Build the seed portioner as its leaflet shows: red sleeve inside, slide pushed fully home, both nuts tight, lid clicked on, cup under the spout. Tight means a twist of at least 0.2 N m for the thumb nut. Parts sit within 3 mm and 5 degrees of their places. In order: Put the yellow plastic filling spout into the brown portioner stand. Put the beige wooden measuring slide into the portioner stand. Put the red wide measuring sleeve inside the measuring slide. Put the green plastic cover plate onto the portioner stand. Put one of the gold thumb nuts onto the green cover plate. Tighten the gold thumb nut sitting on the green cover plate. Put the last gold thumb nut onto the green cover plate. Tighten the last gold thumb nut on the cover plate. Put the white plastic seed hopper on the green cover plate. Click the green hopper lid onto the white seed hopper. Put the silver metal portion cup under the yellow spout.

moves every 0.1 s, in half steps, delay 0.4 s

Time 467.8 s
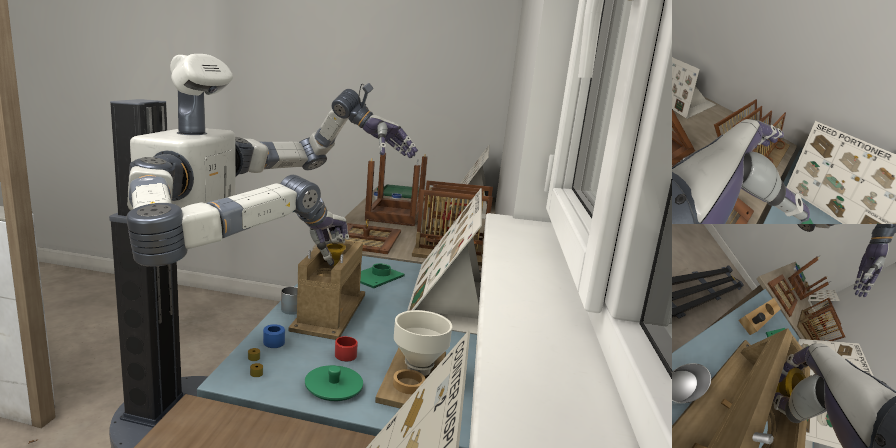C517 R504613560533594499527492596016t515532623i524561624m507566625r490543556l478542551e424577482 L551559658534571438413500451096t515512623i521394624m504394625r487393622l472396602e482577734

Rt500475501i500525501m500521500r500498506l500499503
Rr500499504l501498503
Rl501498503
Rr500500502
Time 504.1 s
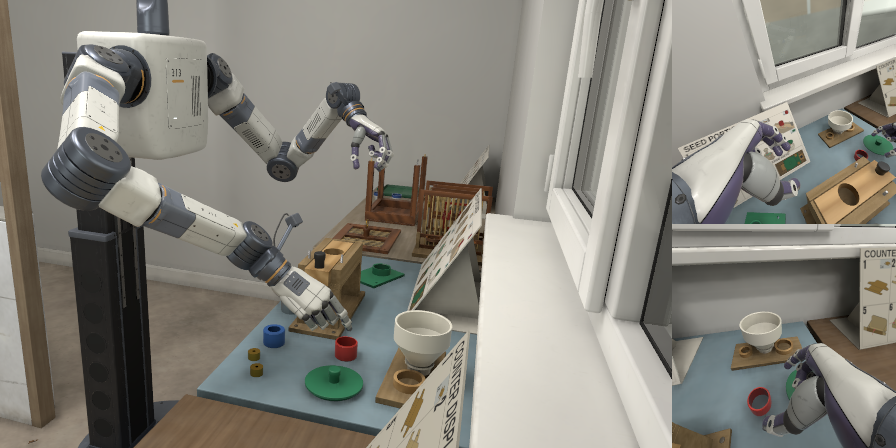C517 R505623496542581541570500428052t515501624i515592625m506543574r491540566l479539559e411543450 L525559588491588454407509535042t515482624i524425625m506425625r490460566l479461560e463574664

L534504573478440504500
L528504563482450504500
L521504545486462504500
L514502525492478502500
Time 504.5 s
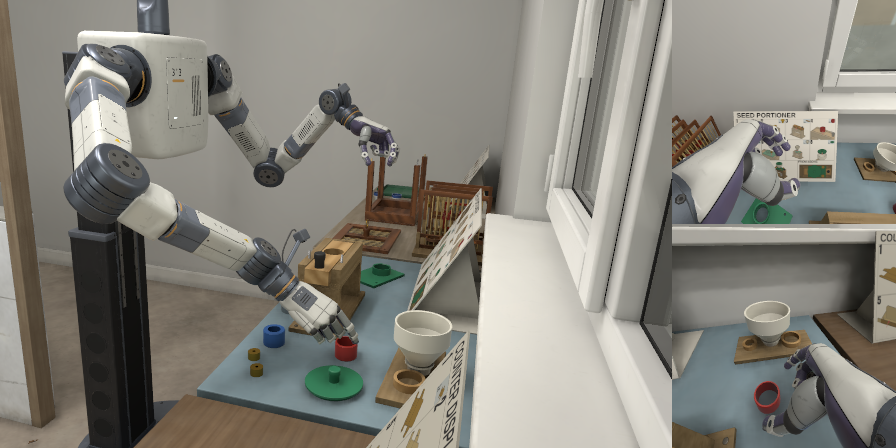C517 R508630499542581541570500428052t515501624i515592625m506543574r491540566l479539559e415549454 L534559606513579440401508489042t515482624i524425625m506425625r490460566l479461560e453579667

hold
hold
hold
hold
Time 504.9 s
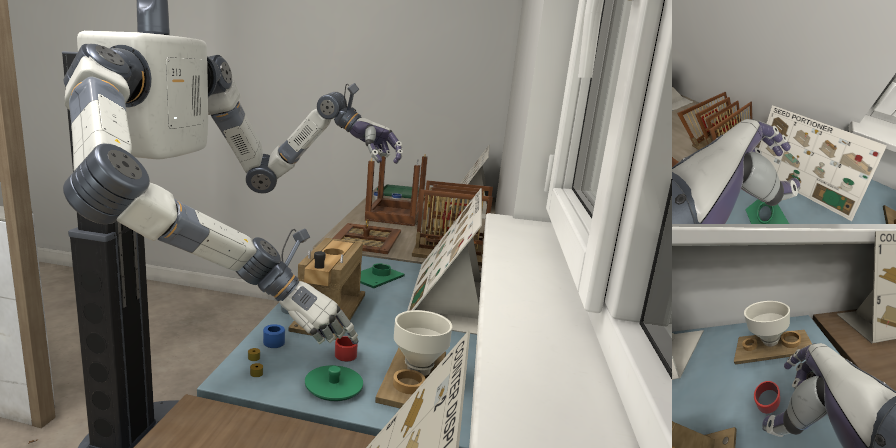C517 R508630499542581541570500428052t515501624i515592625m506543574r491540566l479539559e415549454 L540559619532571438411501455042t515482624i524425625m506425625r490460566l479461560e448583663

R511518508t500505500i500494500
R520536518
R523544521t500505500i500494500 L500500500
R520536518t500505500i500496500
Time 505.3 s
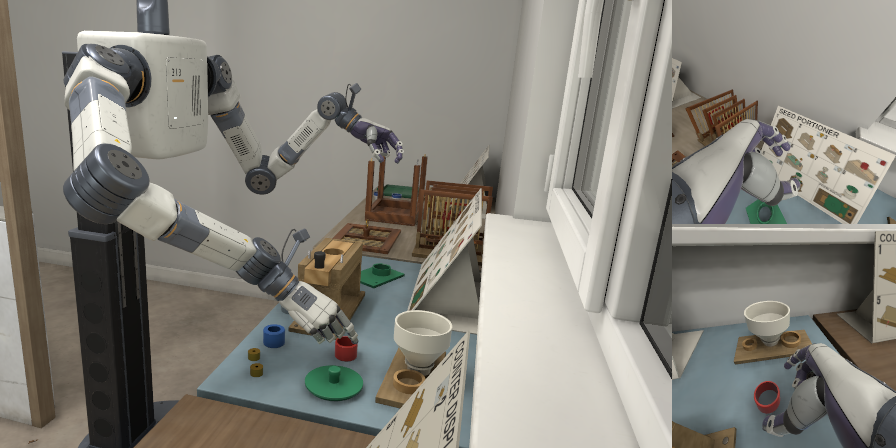C517 R508630499542581541570500428052t515501624i515592625m506543574r491540566l479539559e415549454 L541559620535571438413500451042t515482624i524425625m506425625r490460566l479461560e448584662

R510520510t500505500
Rt500504500i500495500
Rt500502500i500499500
R500500500
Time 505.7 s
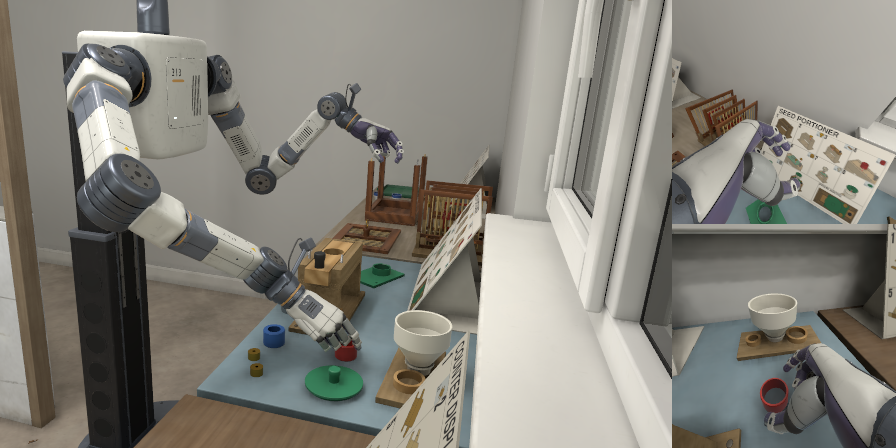C517 R511637502542581541570500428044t515506624i515586625m506543574r491540566l479539559e418553458 L541559620535571438413500451042t515482624i524425625m506425625r490460566l479461560e448584662

hold
R502502501t500504500i500495500
R504504502
R504506502t500504500i500495500
Rt500504500i500495500
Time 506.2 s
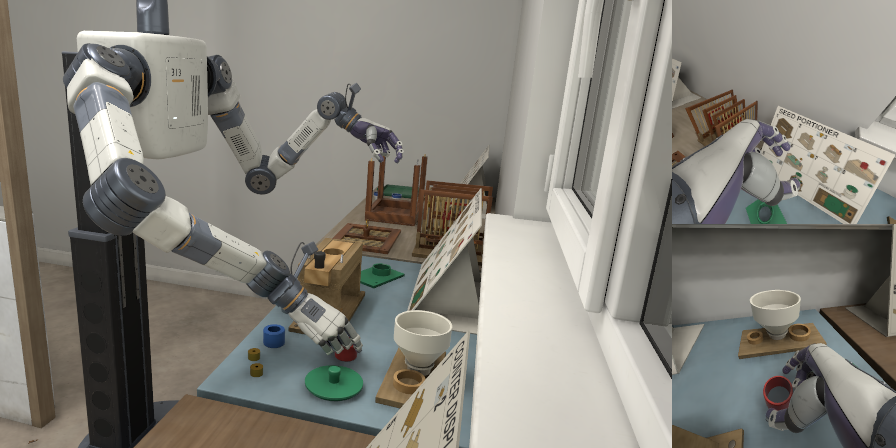C517 R512638503542581541570500428038t515510624i515583625m506543574r491540566l479539559e419555460 L541559620535571438413500451042t515482624i524425625m506425625r490460566l479461560e448584662

R500504500t500504500
Rt500504500i499495500
Rt500502500i500497500
R500500500t501508499i501492499m500500498r500500498l500500498
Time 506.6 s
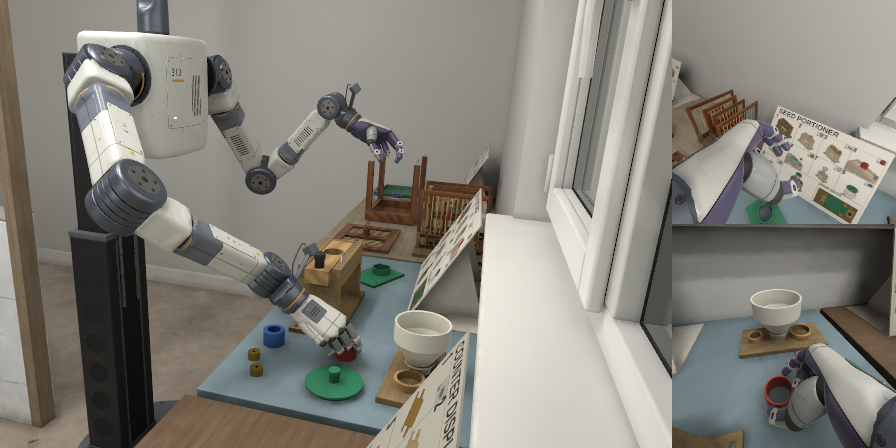C517 R513639503542581541570500428032t515514624i515578625m506543574r491540566l479539559e419555461 L541559620535571438413500451042t515482624i524425625m506425625r490460566l479461560e448584662

Rt501513498i502487497m500500497r500500497
Rt500514498i501486497m500500497l501500497
Rt500515497i501485497m500500497r500500497
Rm500500497r500500497l501500498
Rm500500497l500500498
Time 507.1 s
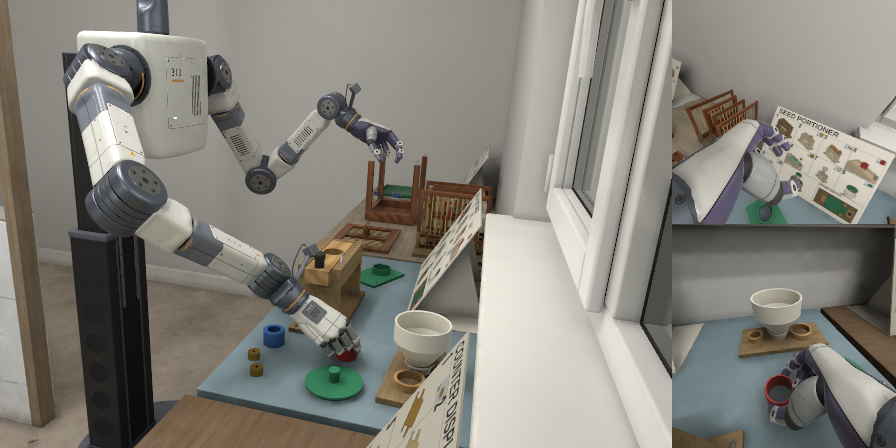C517 R513639503542581541570500428028t515516624i515575625m506543573r491540566l479539559e419556461 L541559620535571438413500451042t515482624i524425625m506425625r490460566l479461560e448584662

R500496500t501515498m500500497r499500497l500500498e504494497
R499476502e504480488
R500450504500498500500m501500497r500501497l500501498e501468480
R499422515e501458473
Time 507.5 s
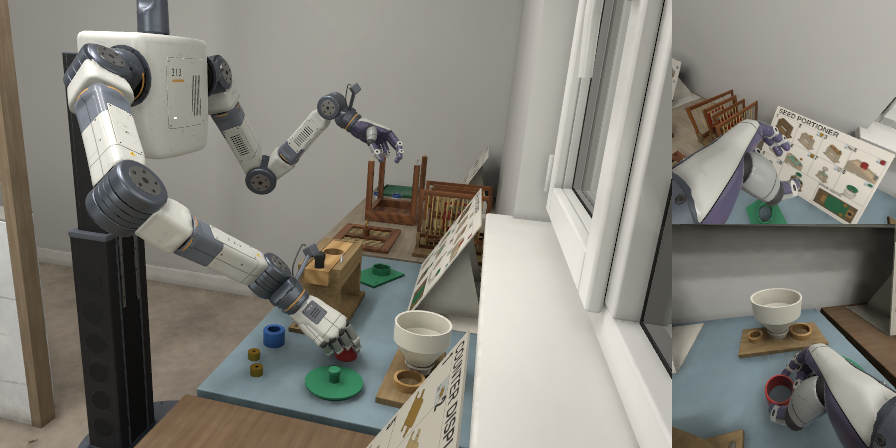C517 R513639503542581541570500428026t515517624i515574625m506543568r491540561l480539555e419556461 L541559620535571438413500451042t515482624i524425625m506425625r490460566l479461560e448584662

R497406528500496500500e501454473
R495398536500494500500m500501498r499501499l500501499e504450475
R495396538500494500500e504452480
R494396540500494500500e507454483
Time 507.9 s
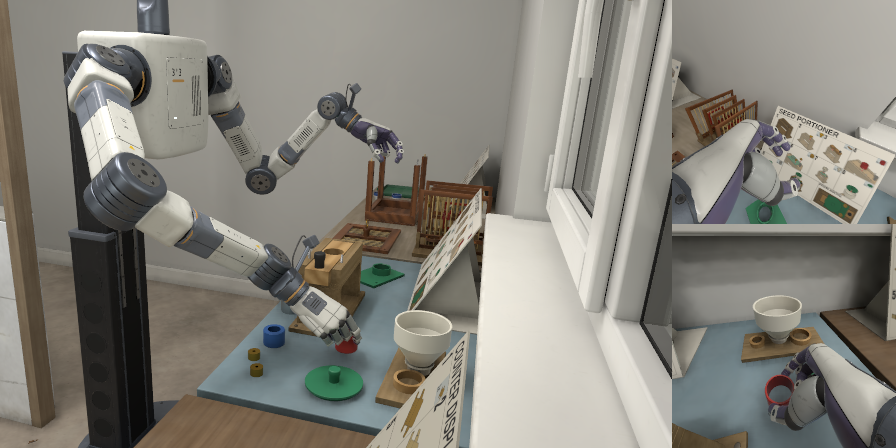C517 R513633504542581541570500429026t515517624i515574625m507543565r490540558l479540553e420552459 L541559620535571438413500451042t515482624i524425625m506425625r490460566l479461560e448584662

R494398540500494500500m500501500r500501499l500501499e509454487
R494404549500492500500e517458493
R492412562500490500500e524466502
R490428578500488500500e535478512
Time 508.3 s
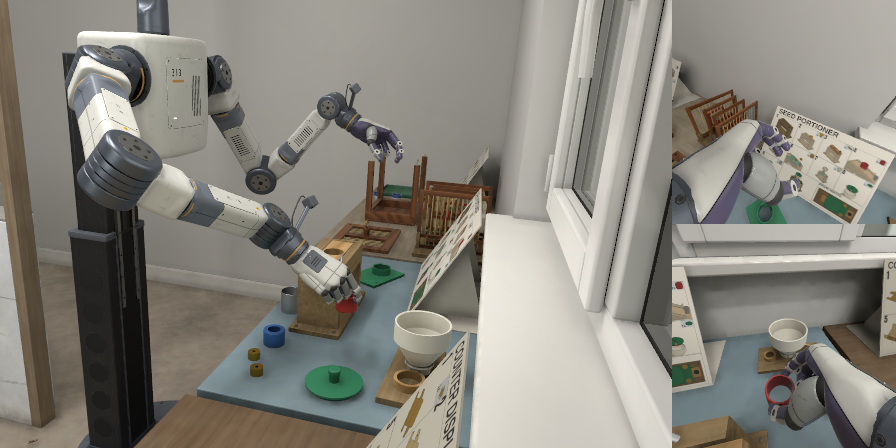C517 R512612511541581542572500431027t515517624i515574625m507544563r490541557l478541552e420543454 L541559620535571438413500451042t515482624i524425625m506425625r490460566l479461560e448584662

R488446591500488500500e545488522
R486466602502486501500
R486480606502486501500
R485494608500486500500e557520551
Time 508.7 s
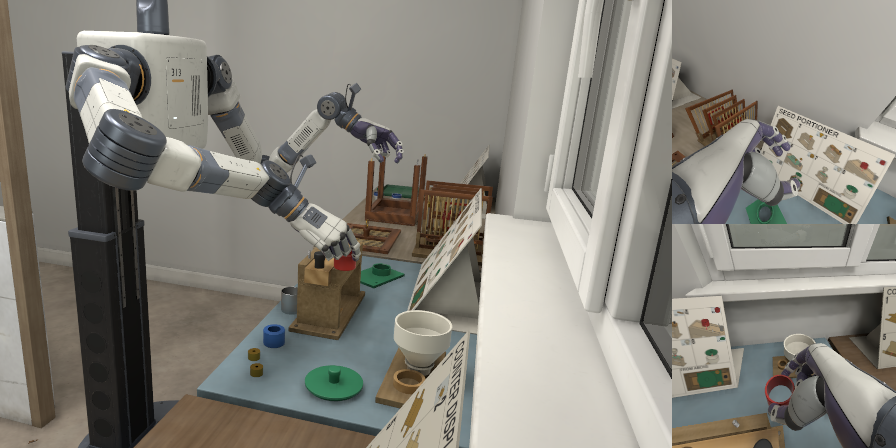C517 R510593522539581544576499435027t515517624i515574625m507545563r490542556l478542551e423535452 L541559620535571438413500451042t515482624i524425625m506425625r490460566l479461560e448584662

R484502607500486500500e558520556
R487524588500488500500
R491542563500490500500
R496550532
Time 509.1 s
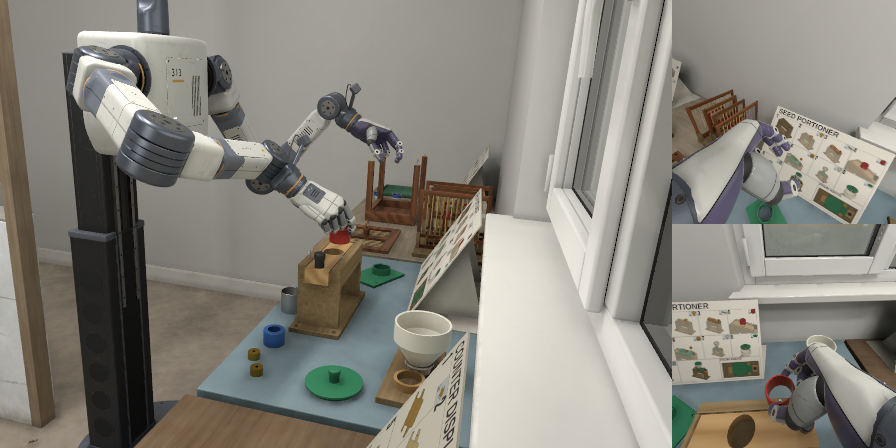C517 R507587542534581548581500442027t515517624i515574625m507545563r490542556l478542551e433535458 L541559620535571438413500451042t515482624i524425625m506425625r490460566l479461560e448584662

R499544511
R500528500
hold
hold
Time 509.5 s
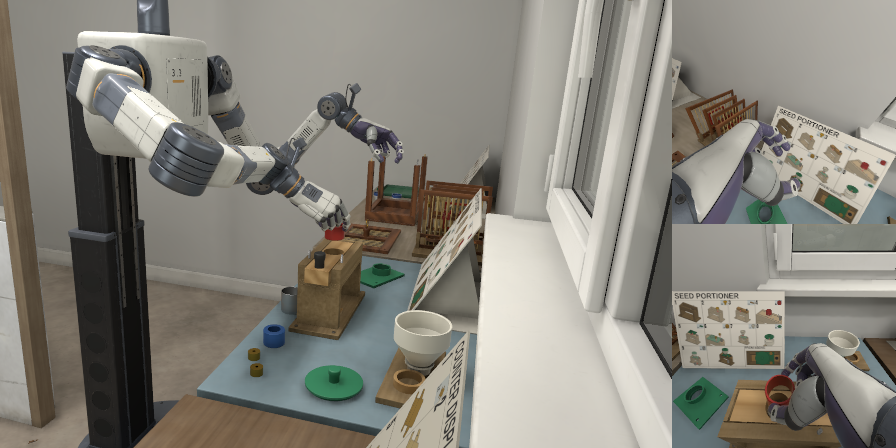C517 R504592559530581550586500449027t515517624i515574625m507545563r490542556l478542551e442540469 L541559620535571438413500451042t515482624i524425625m506425625r490460566l479461560e448584662

hold
hold
hold
hold
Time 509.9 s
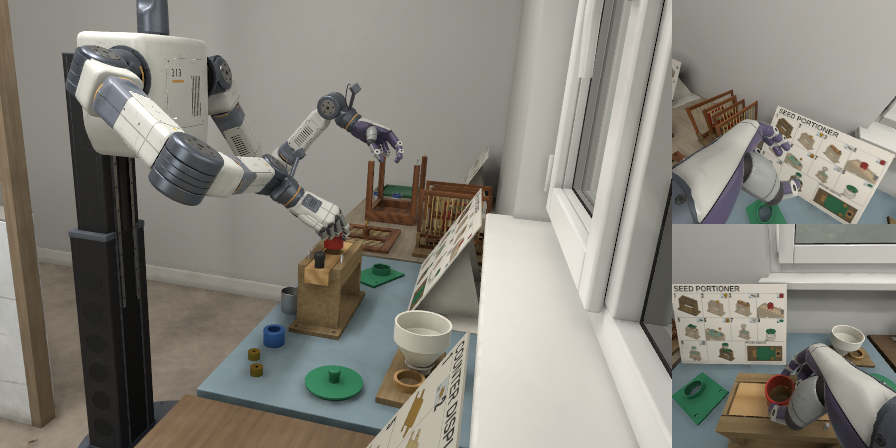C517 R504597559530581551586500449027t515517624i515574625m507545563r490542556l478542551e441544470 L541559620535571438413500451042t515482624i524425625m506425625r490460566l479461560e448584662

R501502503489500503500e518486512
R502504505480500508500
R503508506477500508500
R502512505483500507500
R503510504
R501508503
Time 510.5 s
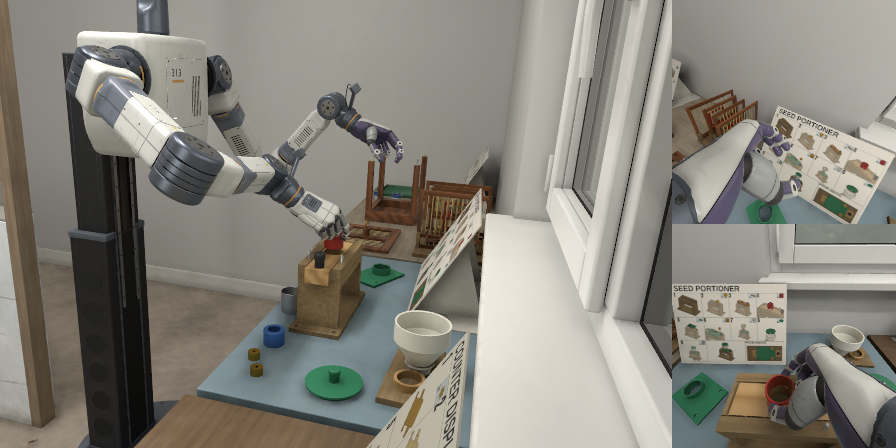C517 R504597559530582549586499449027t515517624i515574625m507545563r490542556l478542551e442544471 L541559619535571438413500451042t515482624i524425625m506425625r490460566l479461560e448584662

R500506500505500498500
R500504500511500497500
R499506497516500495500
R498508495516500495500
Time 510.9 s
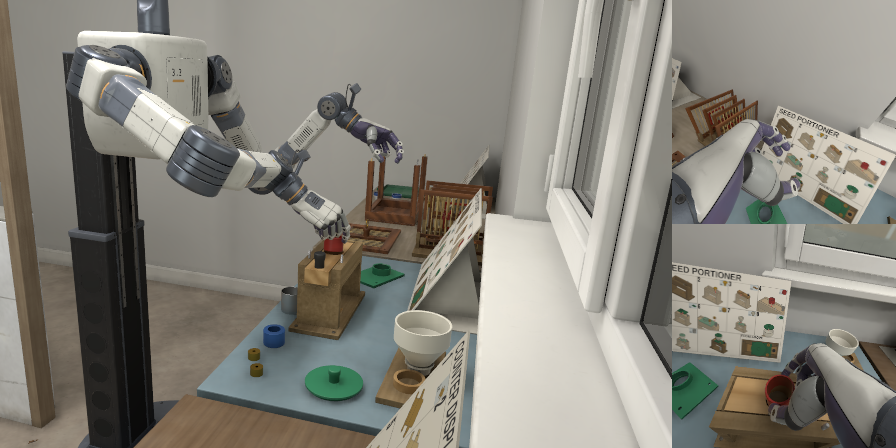C517 R505599560526588539586497449027t515517624i515574625m507545563r490542556l478542551e447542476 L541559620535571438413500451042t515482624i524425625m506425625r490460566l479461560e448584662

R498512492516500495500e478510482
R498516492511500497500
R497520496505500498500
R498522499503500499500
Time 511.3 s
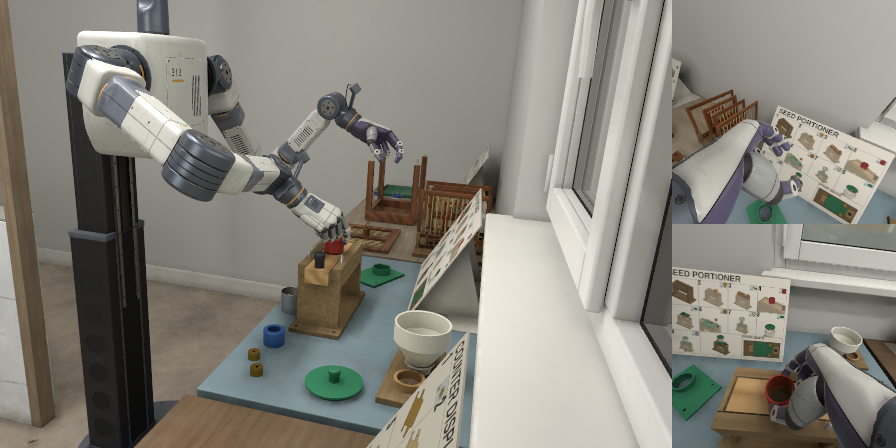C517 R505600560528585544586498449027t515517624i515574625m507545563r490542556l478542551e445544474 L541559620535571438413500451042t515482624i524425625m506425625r490460566l479461560e448584662

R500514500
hold
hold
R500502500
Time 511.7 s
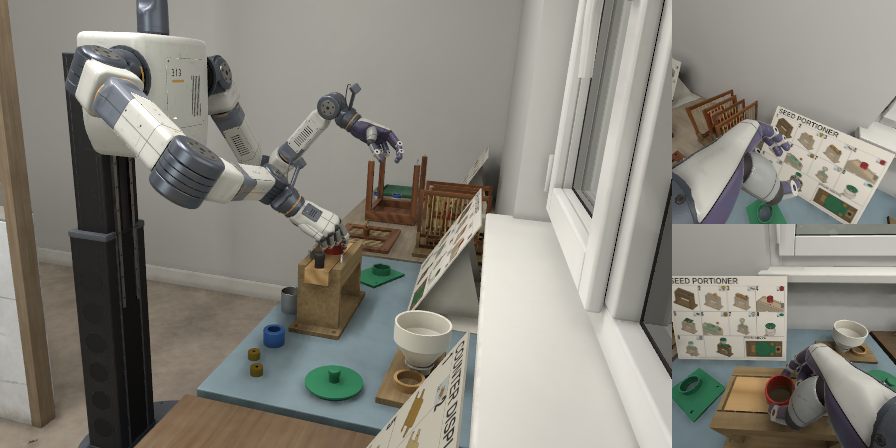C517 R504603559530581551586501449027t515517624i515574625m507545563r490542556l478542551e441546471 L541559620535571438413500451042t515482624i524425625m506425625r490460566l479461560e448584662

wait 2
Rt500507499i501493499 L499530506504500502500t500512500i500488500m500488500
Rt499500500i500499500 L497560514509500505500t500521500i500479500m500479500
Rt500498500i500502500 L494588520512500507500
R502500501t500496500i500504500 L493594521512500507500
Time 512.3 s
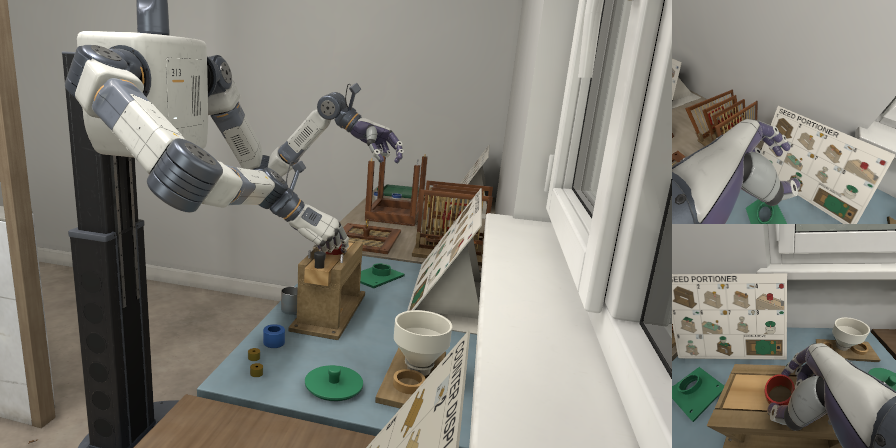C517 R504605559530581551586501449027t515517624i515574625m507545563r490542556l478542551e440547472 L541559620535571438413500451042t515482624i524425625m506425625r490460566l479461560e448584662

R500498500t499491500i500509500m500499503r500499502l500499501 L492602523512500507500
R500490500t499491500i500509500m500499507r500497503l500500503 L492602523512500507500
R501462498t499494500i500510500m500498507r500499506l500499503 L492604523512500507500
R501436494500504500500t500499500i500503500m499500506r500500504l501498506e508466486 L492602523512498507500
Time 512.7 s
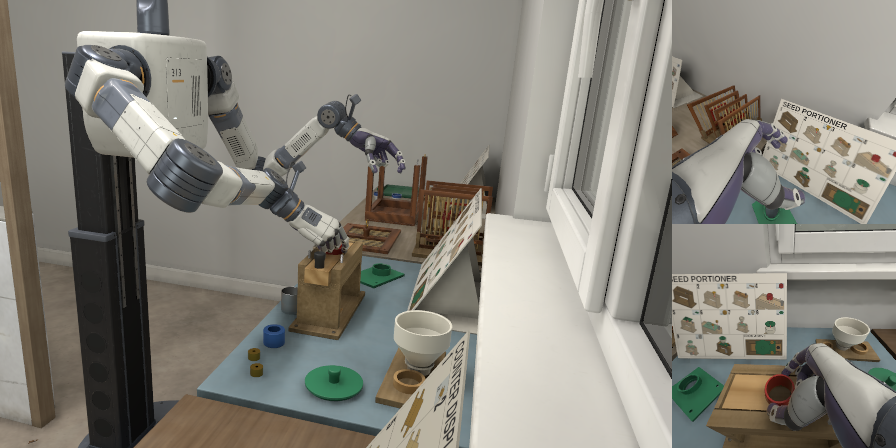C517 R504605559530581551586501449029t516516624i515576625m507545563r490542556l478542551e440547472 L540569622533574442413500451078t515500625i524406626m506406626r490460566l479461560e442585664

R497426464504512497500t500501500i500499500m499500504r500499503e492460468 L494600524512498507500
R492430434505522496500t500502500m500500503r500500502l500500503e473464454 L492602523512500507500
R490444408506530494500m500500502r500500502l500500502e452476445 L494602520512500507500
R488454399507532495500r500500502e443480445 L494602515512500507500
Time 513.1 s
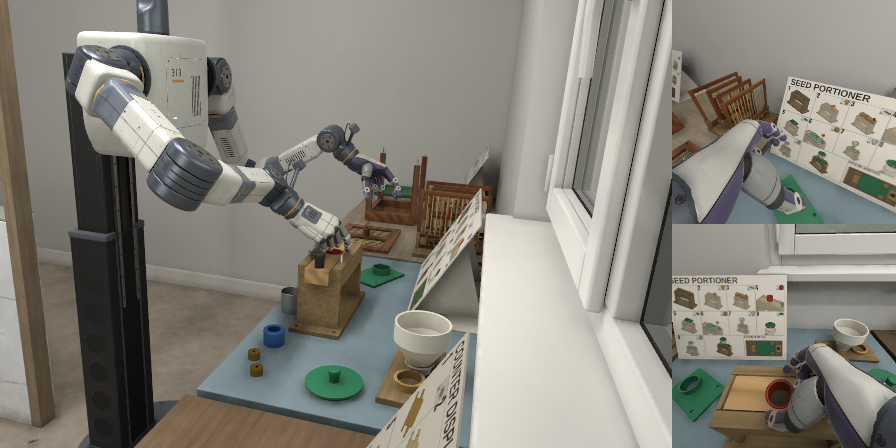C517 R504602559530581551586501449042t515508624i515585625m507544569r490540560l478541554e440546471 L538590627529581448412500452084t515503624i524404625m506404625r490460566l479461560e432588665

R490462395507530495500r500500502e437478444 L503596499509500505500
R490462395506528494500e435474447 L510588485505500503500
R491460393504524493500e430468449 L513566480
R490462395505520496500e426464451 L509544482
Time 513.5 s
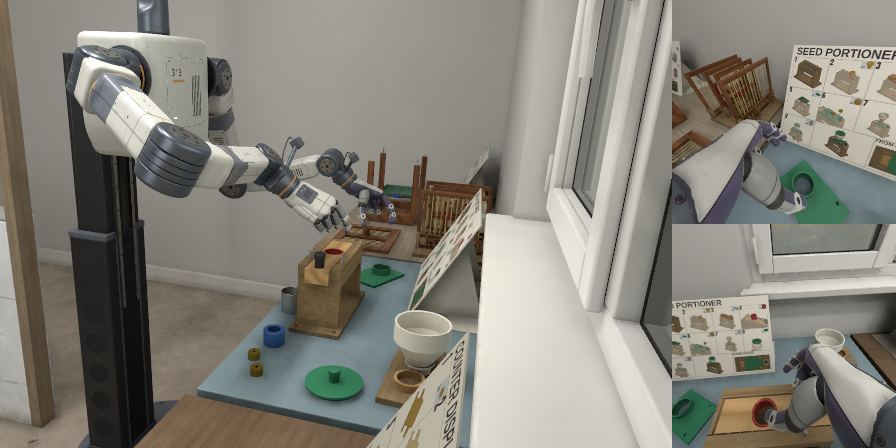C517 R504588548539578549579500438040t515509624i515585625m506543574r490540564l478540558e436539463 L537611632525586455412500452084t515503624i524404625m506404625r490460566l479461560e426589666

R491460393504516497500r500500501e423460457 L506520489
R491458393502512496500e418454458
R492460396501510498500 L500500500
R492460396501508498500
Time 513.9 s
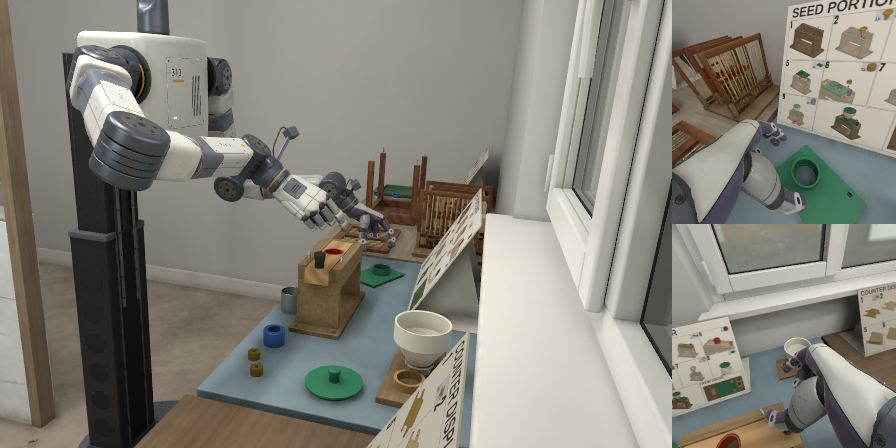C517 R502580526551575543565500424040t515509624i515585625m506544574r490540565l478539559e423534452 L538628630522588459412500452084t515503624i524404625m506404625r490460566l479461560e425591661

R493460394501508498500
R491462393501510498500
R491460393502510496500
R492462400502508496500
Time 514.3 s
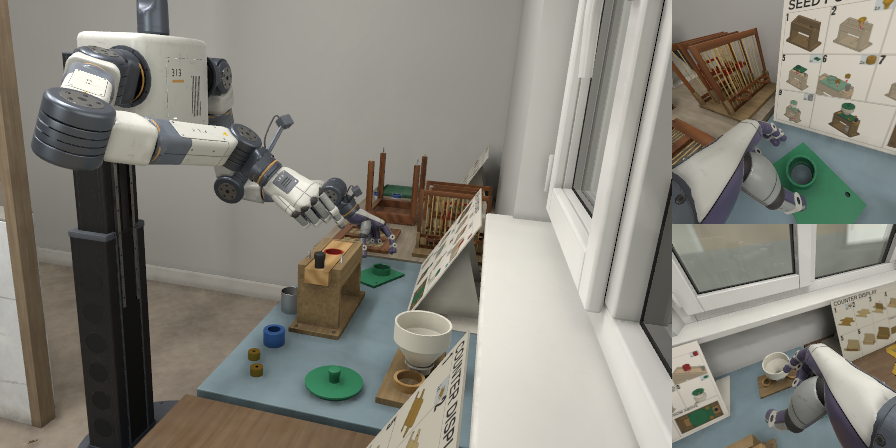C517 R500572504556573539557500418040t515509624i515585625m506544574r490540566l478539559e407526444 L539631629523588459413500452084t515503624i524404625m506404625r490460566l479461560e426591659

R492468417501506498500
R495478438500506500500
R498488465
hold
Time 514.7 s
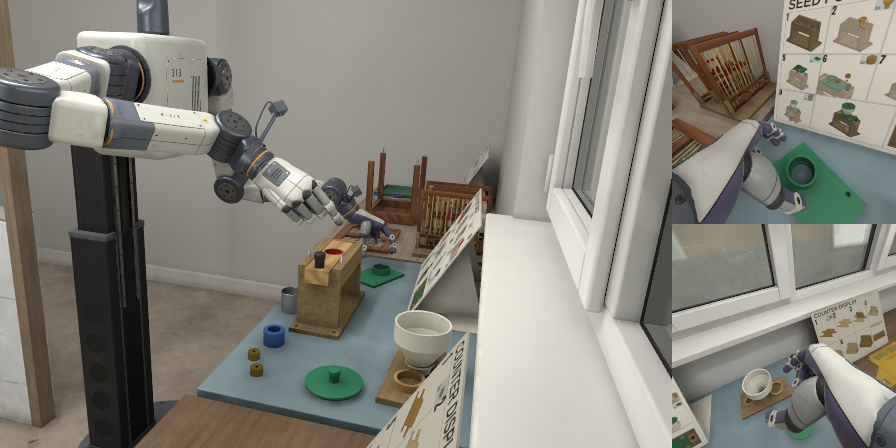C517 R499564483560571537552500415040t515509624i515585625m506544574r490540566l478539559e390519440 L539631629523588459413500452084t515503624i524404625m506404625r490460566l479461560e426591659

hold
hold
hold
R500500500
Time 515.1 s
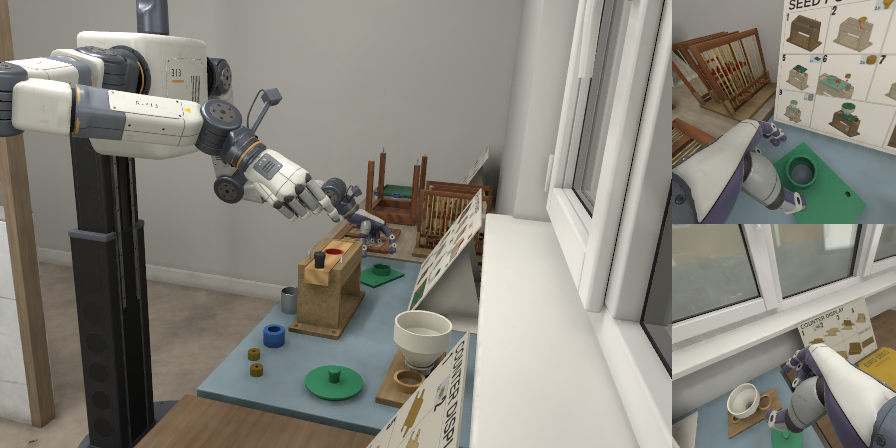C517 R498559470562571535549500413040t515509624i515585625m506544574r490540566l478539559e382516439 L539631629523588459413500452084t515503624i524404625m506404625r490460566l479461560e426591659

L501504498t500495500i500505500m500505500
L506520489
L510538481t500495500i500505500m500505500
L511546479t500495500i500505500m500505500
L510538481500498500500t500499500i500501500m500501500
L506522489t500492500i500504500m500504500r500500499l500500499
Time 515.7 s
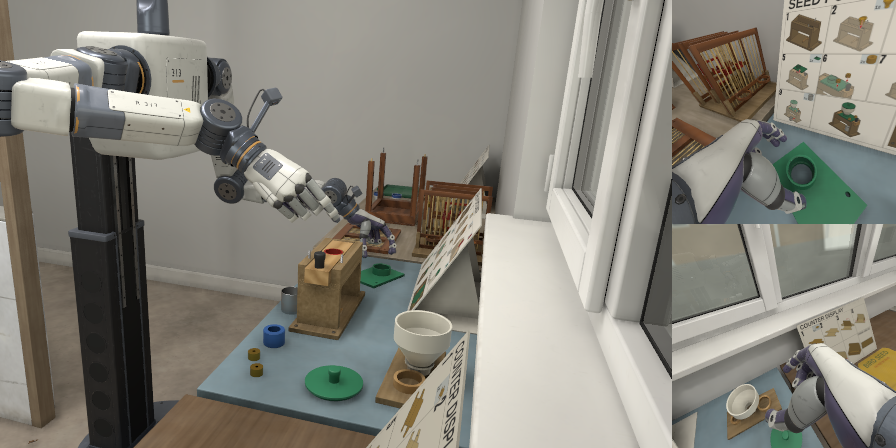C517 R498559469561571534549500413040t515509624i515585625m506544574r490540566l478539559e382516439 L539631629523588459413500451078t515500624i524407625m506407625r490460566l479461560e426591659

Lt500498500i500502500m500502500r501500500l500499500
Lt500492500i500505500m500505500r500500499l500500499
L500500500t500501500i500499500m501500500r500500501l500500501
Li500499500m500499500
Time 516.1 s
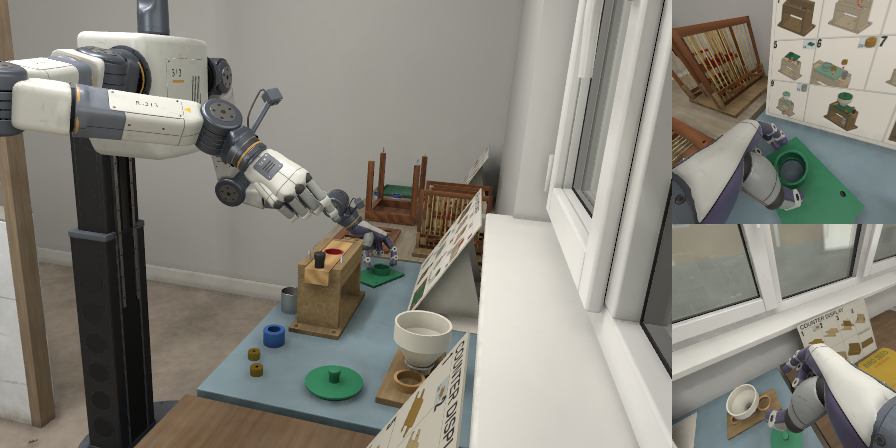C517 R498559469561571534549500413040t515509624i515585625m506544574r490540566l478539559e382516439 L541639625523588459413500451069t515495624i524411625m506411625r490460566l479461560e428592654

L501502498t500496500i500505500m500505500
R500500500 L501504498t500496500i500505500m500505500
L501506498t500496500i500505500m500505500
L501506498t500501500i500505500m500505500
Li500505500m500505500
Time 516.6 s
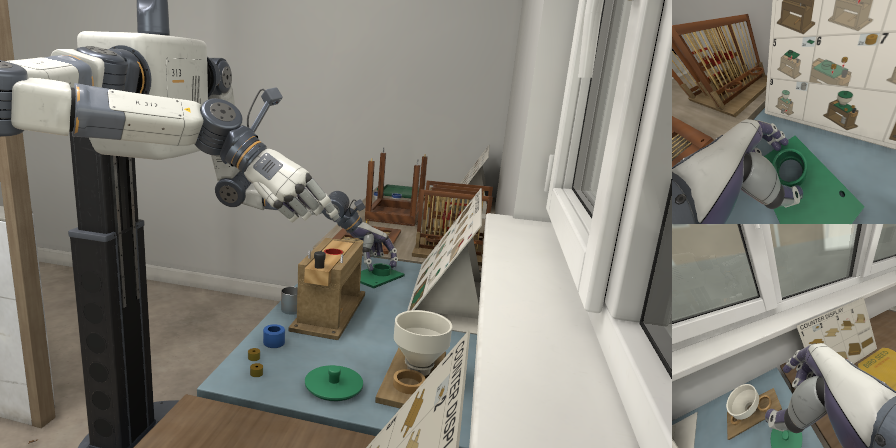C517 R498559469561571534549500413040t515509624i515585625m506544574r490540566l478539559e382516439 L541640625523588459413500451063t515492625i524414625m506414625r490460566l478461560e428593653

Li500505500m500505500
Li500505500m500499500
Lt500498500i500501500m500501500
Lt500492499i500501499m500503499r500500498l501500499
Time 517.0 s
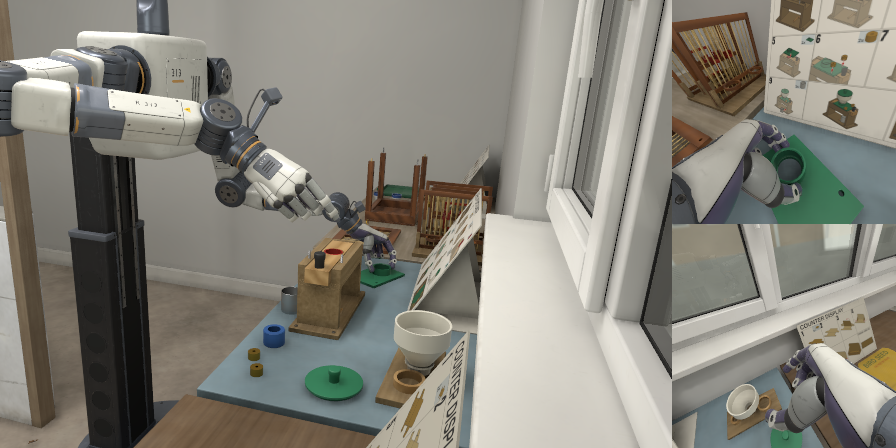C517 R498559470562571534549500413040t515509624i515585625m506544574r490540566l478539559e382516439 L541641624523588459413500451052t515489625i524421625m506421625r490460566l478461560e428593653

Lt500488499i499503499m500506499r500500497l501500497
Lt500487499i499505499r500500497
Li499507500m500507499r500500497l501500497
Lt501488499r500500497
L500496500i500507499r500500497l500500498
L499476502r500500497l500500498
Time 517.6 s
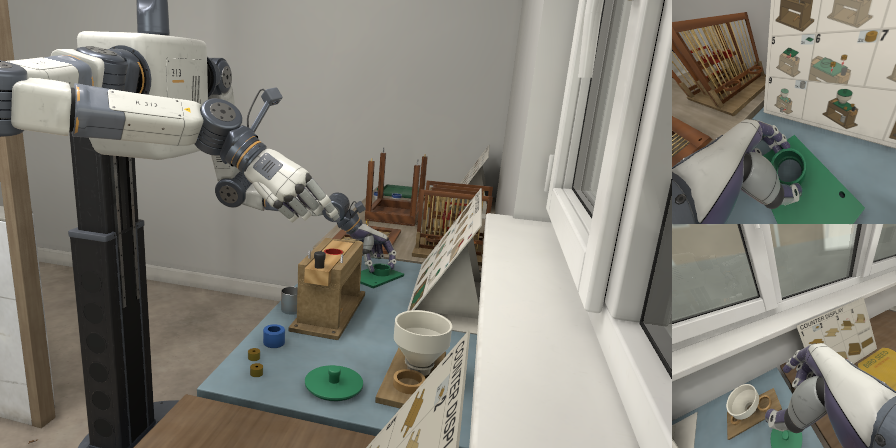C517 R498559470561571534549500413040t515509624i515585625m506544574r490540566l478539559e382516439 L541641624523588459413500451050t515488624i524423625m506423625r490460565l479461559e428593653

L499450506500498500500e499496515
L494426524500490500500r500499497l500499498e492496519
L486414543500482500500e485496515
L482410554500478500500e484498514
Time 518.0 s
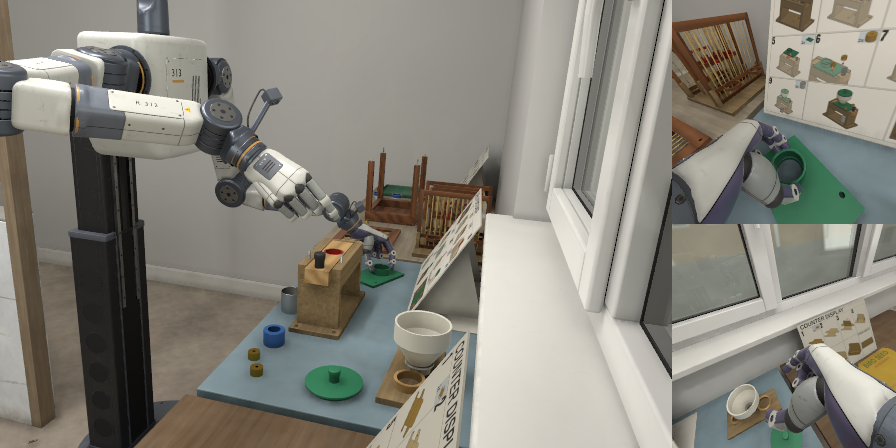C517 R498559470561571534549500413040t515509624i515585625m506544574r490540566l478539559e382516439 L541641624523588459413500451049t515488624i524424626m506424626r490460561l479461555e428593653

L482406559500476500500t501487499r499499498l500499498e489498512
L482410559500474500500e496498512
L482410559500474500500
L482408559500476500500r500498499l500499499
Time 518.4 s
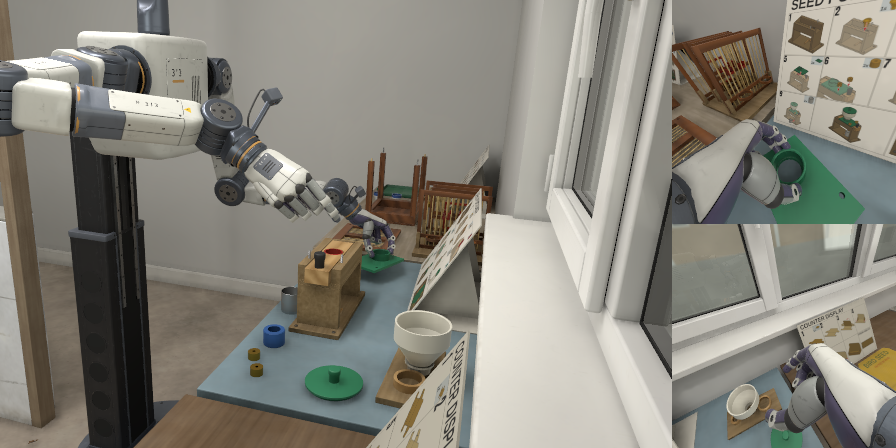C517 R498559470561571534549500413040t515509624i515585625m506544574r490540566l478539559e382516439 L540628628526588461416500445049t515488624i524425625m506424626r490459558l479460553e426592656

L482408559499476502500
L485410558502476501500
L485416553502476501500
L486426547500480500500
